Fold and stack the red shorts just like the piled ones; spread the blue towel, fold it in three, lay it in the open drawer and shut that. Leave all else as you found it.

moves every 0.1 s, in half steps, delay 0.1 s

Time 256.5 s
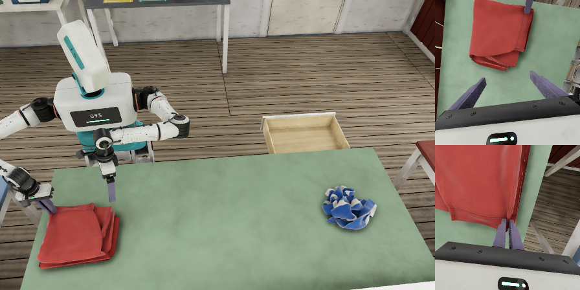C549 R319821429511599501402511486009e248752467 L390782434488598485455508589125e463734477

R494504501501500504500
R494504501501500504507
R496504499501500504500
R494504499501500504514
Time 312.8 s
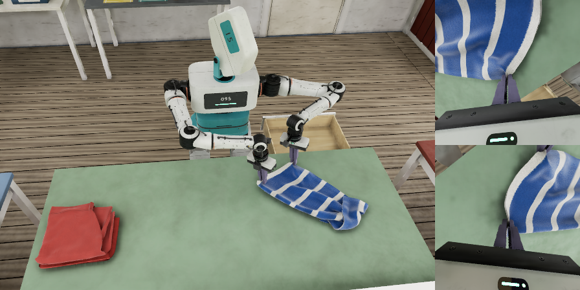C549 R559820471517598493576482437006e472750480 L601821501515598491415518550004e647751556

R491472497500508502500 L494470499500508500500
R491470495500508502500 L494470499500508500500
R487464492498510498500 L493464491498514498500
R480458491497512496500 L488460486496518499500
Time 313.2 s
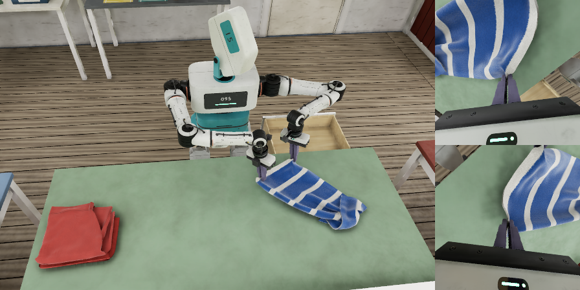C549 R557814470516598492572482433006e470747479 L599814500514598489419518556004e647750556

R478456489497512496500 L485456482496518499500
R480454487495512497500e475468498 L487456482496518499500
R480456487495514497500 L487456482494520499500
R478456489497514496500 L487456482494520499500
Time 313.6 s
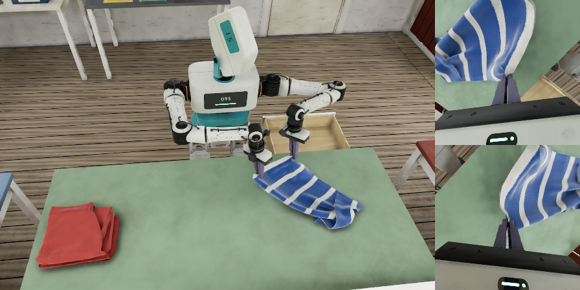C549 R552804468518597487565478427006e464741478 L597804496514598484428521566004e646748553

R478456489497512496500 L487456480495518497500
R478456489496512499500 L485456480495518497500e497482482
R478456487496514499500 L485454482494520499500e494480487
R480454489497514496500 L487454482494520499500e497482490
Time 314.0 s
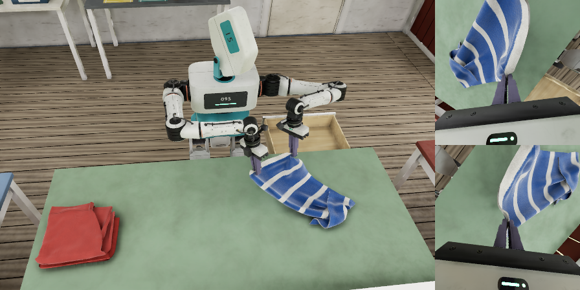C549 R548795465519597483558475422006e460737478 L594795492513597479437525574004e645745549

R480454489497512496500 L487456482494520499500
R478456487495512497500 L485456482494518499500
R478456487495512497500 L485456482494518499500
R478456489495512497500 L485454480493518497500
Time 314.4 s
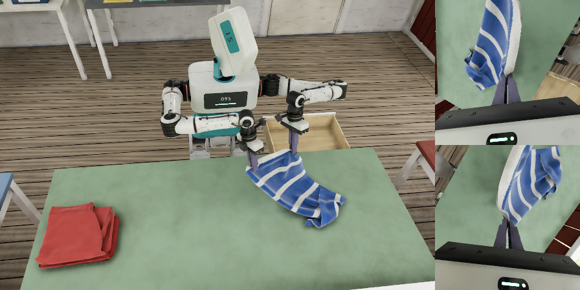C549 R543785463520595478549471418006e455732479 L591785489510596472449529581004e644741547

R477452483493512495500 L486452472490516498500
R474448478489510494500 L483448464485512496500
R474446476487508494500e465468511 L480446461485510496500
R474446478485508492500e465470511 L480446461485510496500
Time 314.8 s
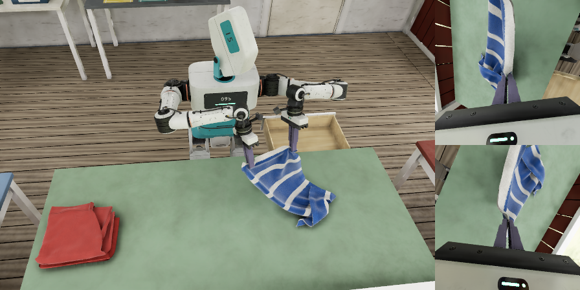C549 R537773458522593470540463416006e448725481 L587773481508593463460537584004e642737540

R474446478485508492500 L482446460483512496500
R472444478487508494500 L480446461483512496500
R472446476487508494500 L480444461483510496500
R474446476487506492500 L480446461483510496500
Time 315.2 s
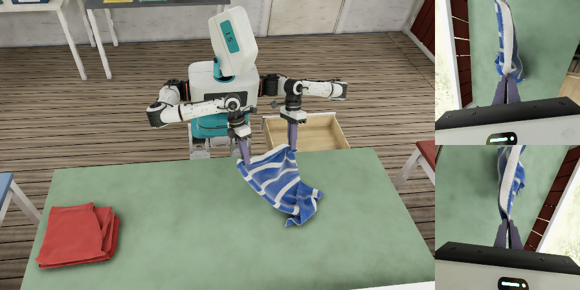C549 R531761453525587459532452418006e441721483 L582761473507587452468548582004e638732535

R474446478485506492500 L480446461484510498500
R474444478485508494500 L480444461484510498500
R474444478487508494500 L480444461483510496500e486476488
R472446476487508492500 L480446461483510496500
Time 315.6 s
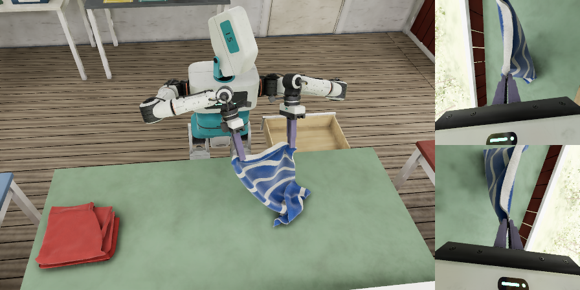C549 R526748448528581448525442423006e435717485 L578748464505581442475557578004e635728531

R472446476485508492500e474482516 L480446462483512496500
R474446476485508494500e476482516 L480444462483510496500
R476448475487506496500e482486513 L480448461484508498500
R477452469487506496500 L480454459484506498500
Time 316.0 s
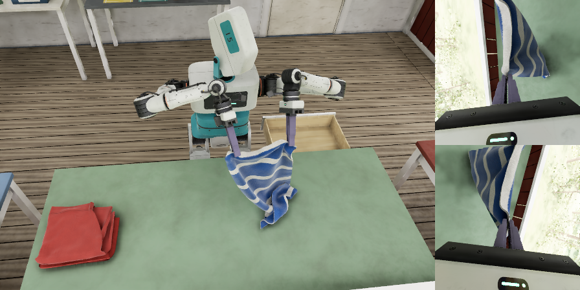C549 R521738444529574439518434427006e431715488 L574738457502575434482566573004e632725528

R481456466487504496500 L482456460486506498500
R481456468486504498500 L482454460486506498500
R479454469486504498500 L482454460486506498500
R479454469485504496500 L482454460486506498500
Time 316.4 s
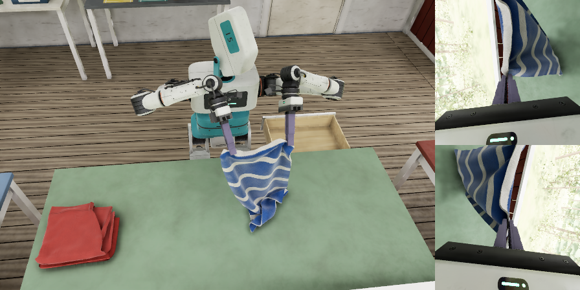C549 R516728437528567431514426434006e429713490 L570728447500567426486573567004e628722524

R481456468487504496500 L482456460486506498500
R481456468488504498500 L482456458486504498500
R479454469488504498500 L482454460486504500500
R479454469486502498500 L480454461486506500500
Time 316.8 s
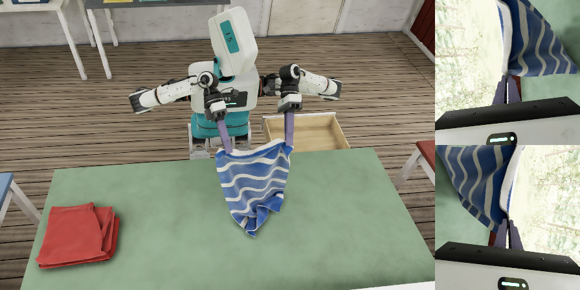C549 R511716429527559424510419442006e426711491 L566717437498559419490580559004e622718519

R479454469485502496500 L482454460484506498500
R479454469485504496500e491490509 L482454460484506498500
R481456470488504498500 L482454460486506498500
R481456470488504498500 L482454462486506498500e478484491
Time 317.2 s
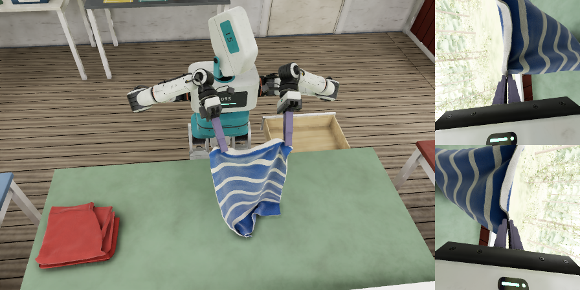C549 R506706422527550418507414450006e425710493 L561707428494550414493586551004e618716516

R479454469485504496500 L480454462486504500500
R480456473486504498500 L483456464486504500500
R487474484 L489474477490504499500
R497492494 L497492492
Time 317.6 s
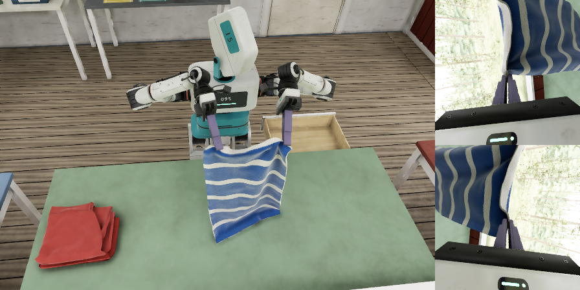C549 R502697416525542413504409458006e425709493 L557697420491542410496590543004e614714514

hold
hold
hold
hold
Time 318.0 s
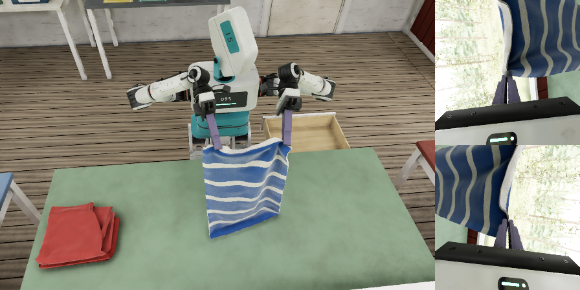C549 R502697416525541413504409458006e425709493 L557697420491541409496591542004e614714514

R500500500
hold
hold
hold
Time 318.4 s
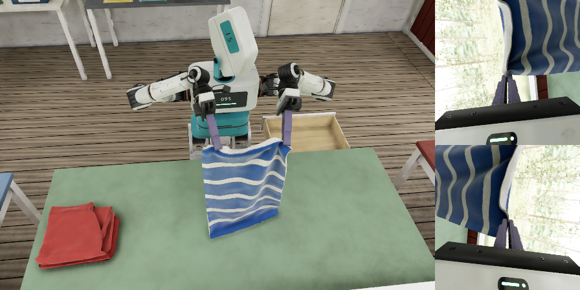C549 R502697416525541413504409458006e425709493 L557697420491542409496591542004e614714514

hold
hold
hold
hold
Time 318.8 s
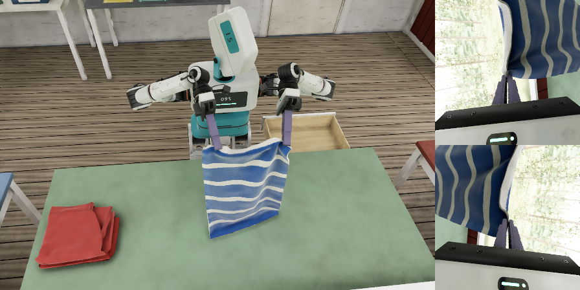C549 R502697416525541413504409458006e425709493 L557697420491542409496591542004e614714514

hold
hold
hold
hold
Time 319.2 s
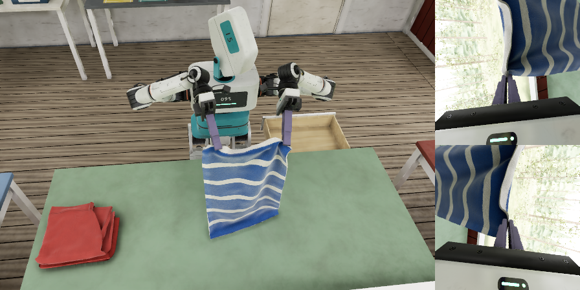C549 R502697416525541413504409458006e425709493 L557697420491542409496591542004e614714514

hold
hold
hold
hold
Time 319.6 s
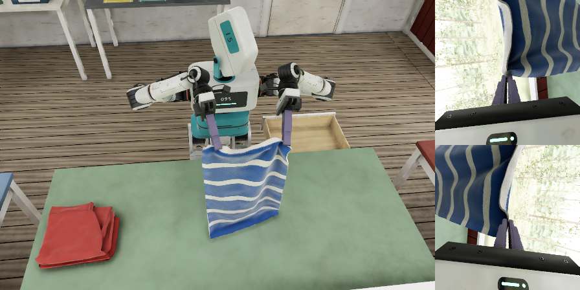C549 R502697416525541413504409458006e425709493 L557697420491542409496591542004e614714514

hold
hold
hold
hold
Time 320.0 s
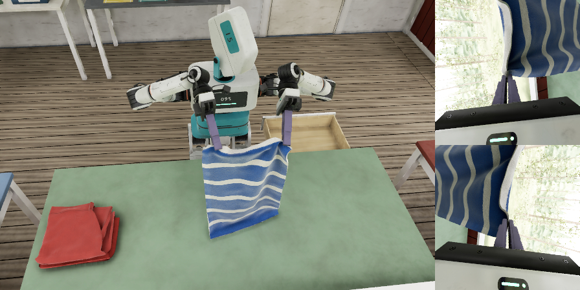C549 R502697416525541413504409458006e425709493 L557697420491542409496591542004e614714514

hold
hold
R498484488496500499500 L502484490494500499500
R496468476490500498500 L503468477490500499500
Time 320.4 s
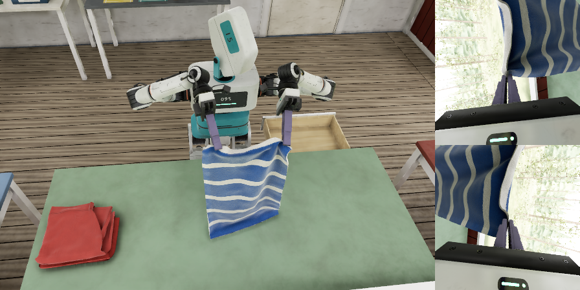C549 R502697416525541413504409458006e425709493 L557697420491542409496591542004e614714514

R498464470488500498500 L502462473488500500500
R498464470488500500500 L502462473486500498500
R496464472488500498500 L504464473486500498500
R496464474488500498500 L504464473488500500500
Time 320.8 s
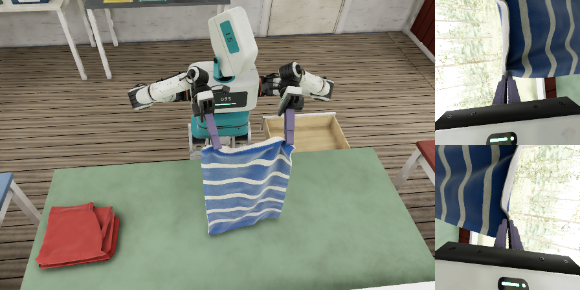C549 R502688409526533409503406466006e427709493 L558688414491533406497594533004e611713512

R496466472488500498500 L502464473488500500500
R496464472486500500500 L502462475486500498500
R496464472488500500500 L504462475486500498500
R496464472488500498500 L504464473488500500500
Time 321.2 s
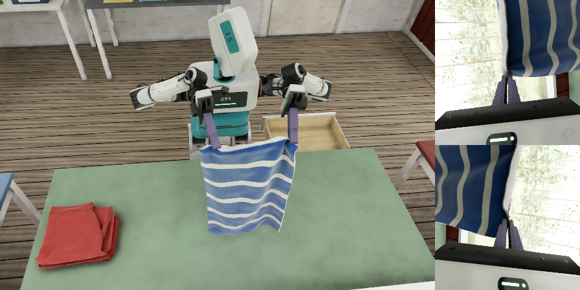C549 R501681403526525407502403475006e429709492 L559681408491525403498597525004e608712511

R497474468490500498500e508496499 L503476467490500499500
R496486462492500499500 L503486463490500499500
R498490460492500499500 L506492459492498499500
R498494458494502499500 L506492459494500499500
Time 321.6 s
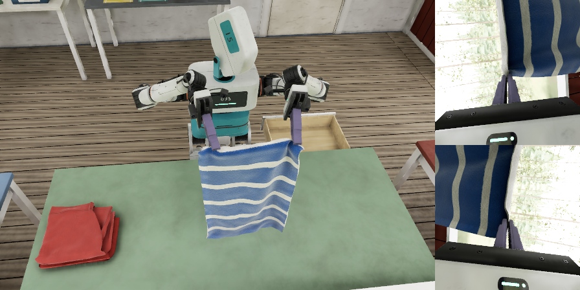C549 R500676395527518405501402482006e432709491 L560676401492518402498598518004e604712508

R496492458494502499500 L504490461492500499500
R498490460492500499500 L505488463492500501500
R496490460492500499500 L506490461492498501500
R496490458494502499500 L506492459492498499500
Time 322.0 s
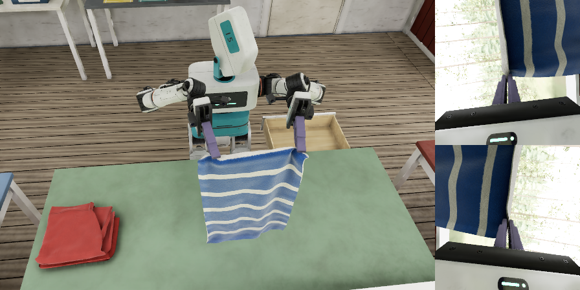C549 R500674387527514405501401486006e435710490 L560674393491514401499599514004e600713506

R496490458494502499500 L508492460492498499500
R496492462492500501500 L509490464494500499500
R497494478 L505492477496500501500
hold
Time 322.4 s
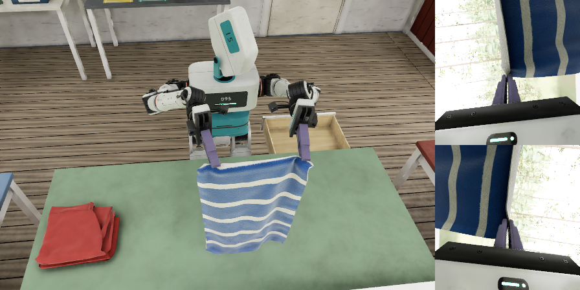C549 R500672378527509404501400491006e442711488 L561672383492509401500600509004e593713503

hold
R498498500
hold
hold
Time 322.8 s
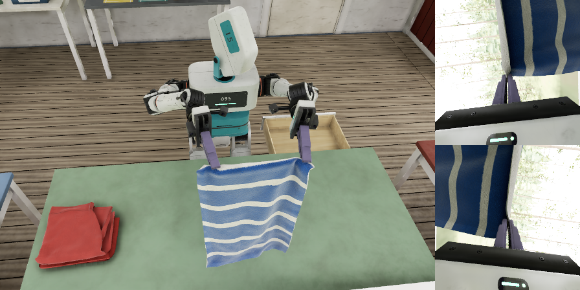C549 R500672377527508404501400492006e442711488 L561672383492509401499600509004e593713503

hold
hold
hold
hold
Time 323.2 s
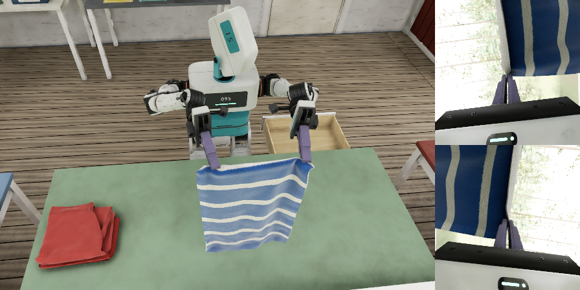C549 R500672377527508404501400492006e442711488 L561672383492509401499600509004e593713503

hold
hold
hold
R499506490498502498500 L503506491498498498500
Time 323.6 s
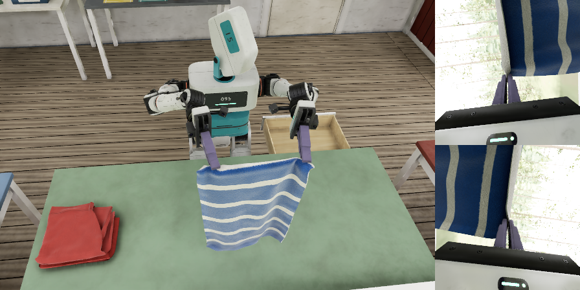C549 R500672377527508404501400492006e442711488 L561672383492509401499600509004e593713503

R499512482498504498500 L505512481496498499500
R498516476498504500500 L506516475496498501500e495504495
R500516476496504501500 L507516477496496501500
R498516476496504501500 L505512481
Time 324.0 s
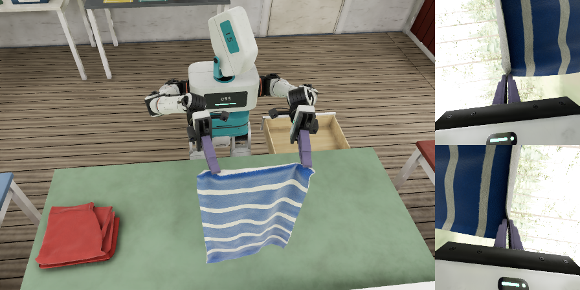C549 R500674374526507404500400493006e443712487 L562674379493507401499600507004e592714502

R496516476498504500500 L505514477496496501500
R498514476498504498500 L505514477
R498516476496504499500 L507514477496496499500
R496516476496504501500 L505514479496496499500
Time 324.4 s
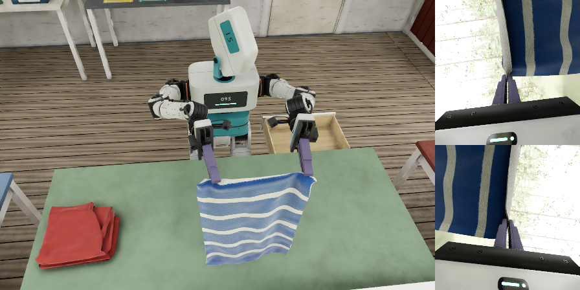C549 R500677369524505403500400495006e447714485 L562677375495505400499600505004e590716500

R496516476496504501500 L505516477496496501500
R498514476496504501500 L507516477496496501500
R498514476498506500500 L507514477496498499500
R496516476498506498500 L507514477496498499500
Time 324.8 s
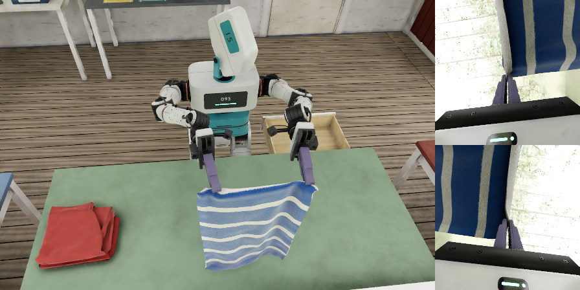C549 R501681363521502402500400498006e452717484 L563681369497502400500600502004e585718498

R497516480 L509516480496496501500
R495520493500502500500 L505520495500496500500
R493524509504502501500 L504524512504498501500
R492526517506502501500e462502500 L503526520506500501500
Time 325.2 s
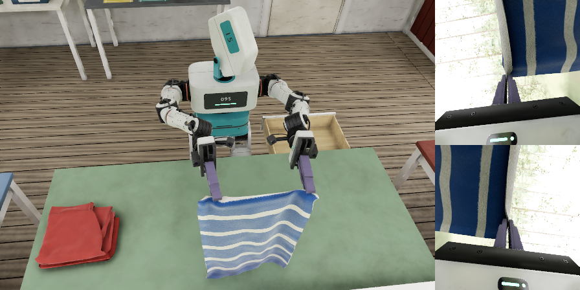C549 R501684360520501402499400499006e452718483 L564684366499500400500600500004e585720497

R493526519506502501500 L505526519506500501500
R492528517506502501500 L505528518506498501500
R490530518506502499500 L503528520506498501500
R491532524508502501500 L504530526508500501500
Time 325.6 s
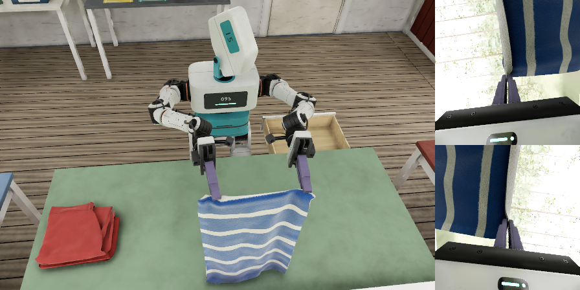C549 R500691365520505402500400494006e443720483 L563691371499505400499600505004e594723498

R493532531510500501500 L503532532510500501500
R493532533510500501500 L503534536510500501500
R491534534510502501500 L501536534510500501500
R491536534510502501500 L503536534510500501500e533500515
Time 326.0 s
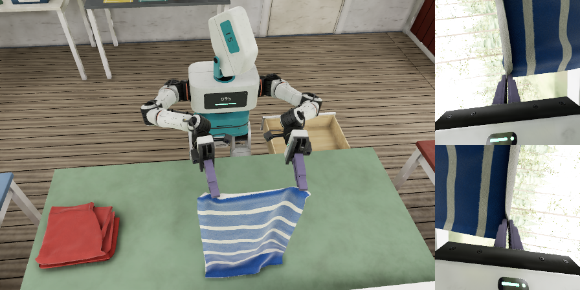C549 R500696371520511403500401489006e437721483 L563696377498510401499599510004e600724500

R493536533510500501500 L503534534510500501500
R493534533510500501500 L501532536510500502500
R491534534512500500500e473498508 L501534534512500502500
R493536533512500500500e475496508 L501536534512500500500
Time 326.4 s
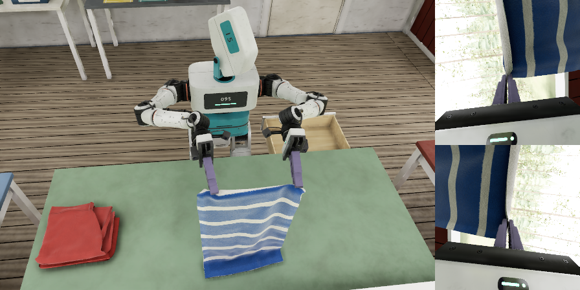C549 R499705379521518404501402481006e429723485 L562705385497518402498598518004e608726504

R493534533510500501500 L501534536510500501500
R493536533510502502500 L501534536510500502500
R493536533510502502500 L501536534510500502500
R493534533510500501500 L501536534510500501500
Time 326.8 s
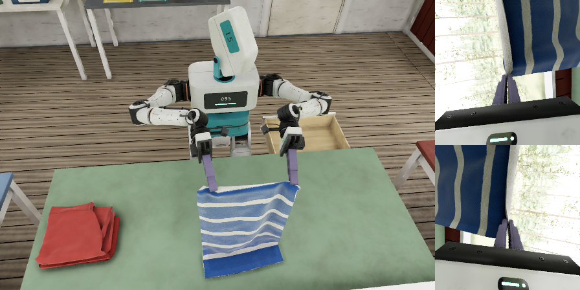C549 R499712387521525406502403474006e424723486 L561712393496525403497597525004e613727506

R493534533510500501500 L501534534510500501500
R493536533510500501500 L501534536512500500500
R493536535510500501500 L501534536512500500500
R493534535512502500500 L499534536510500502500
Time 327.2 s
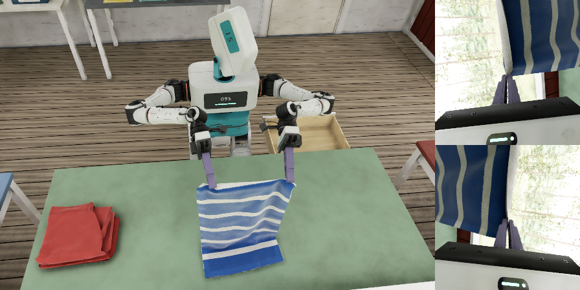C549 R498719394523532408502405468006e419725487 L561719400495532405497595532004e617729509

R493534533512502502500 L501534534510500502500
R493534533510500502500 L501536536512500500500
R493536535510500501500 L499536536512500500500
R493538535512502500500 L499536536512498500500
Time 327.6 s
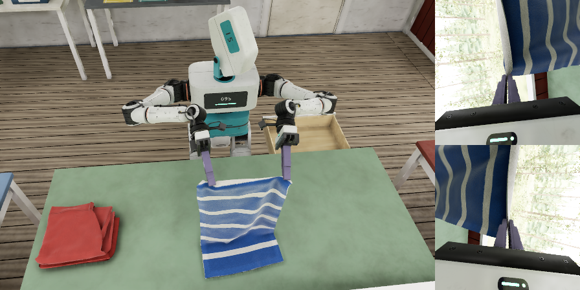C549 R497726402523538411503408461006e416727488 L560726408494538408497592538004e620730511

R493538535514502502500e489496508 L501538536514498502500
R495538535512502502500 L501538536514498502500
R495536537512502502500 L499538536512500500500
R493538535512502502500 L499538536512500500500
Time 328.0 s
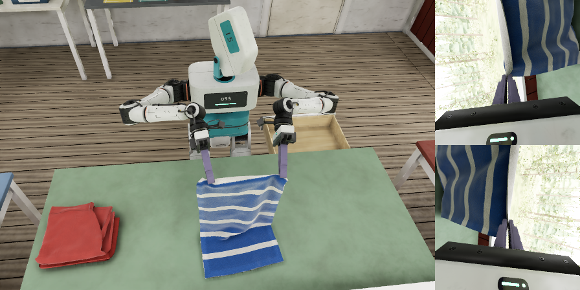C549 R497734409522546414503412453006e414727490 L559734415494546411496589546004e622732513

R493538535512500502500 L499538536512500500500
R493538535512500502500 L499538536514498500500e510496511
R493538537512502502500 L499538536514498502500
R493538537512502502500 L500536538512500502500
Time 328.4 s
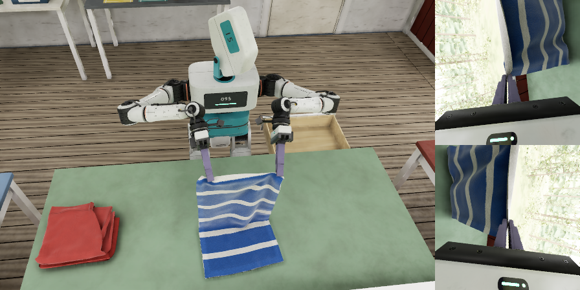C549 R496742417522553418505416446006e411728491 L559742423494553416495584553004e624732515

R495538537514502502500 L500538538512500500500
R495536537512502502500 L499538536512500500500
R495536537512500500500 L499536536514498500500
R493538537512500502500 L500536538514498500500
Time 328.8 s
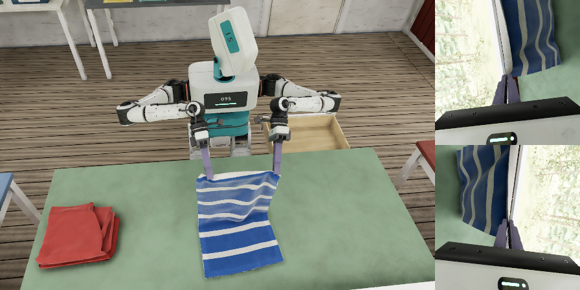C549 R495750425521560423505421439006e410730491 L558750431493560420494580560004e626734516

R493538537512502502500 L500536538512500500500
R495538537512502502500 L499538536512500502500
R495534535512500502500e495498505 L499536535512500502500
R495522521 L499522522
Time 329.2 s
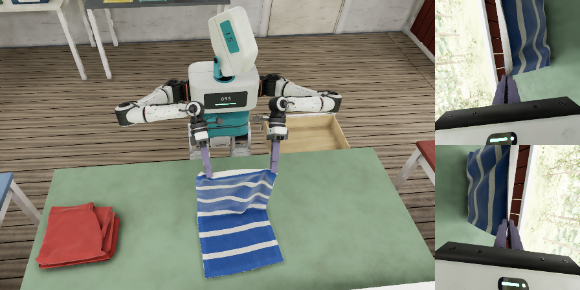C549 R495758433521567429505426433006e408731492 L557758438493566426493574567004e628735518

L501508510504500499500
L503502504
hold
hold
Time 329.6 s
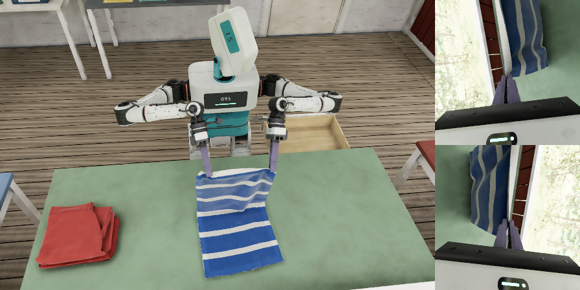C549 R494759434521568430506428431006e408730492 L557759440492568427494573568004e628736518

hold
L502500500
R497502496 L502500498 B498500500
R499502492 L501502494 B496500500
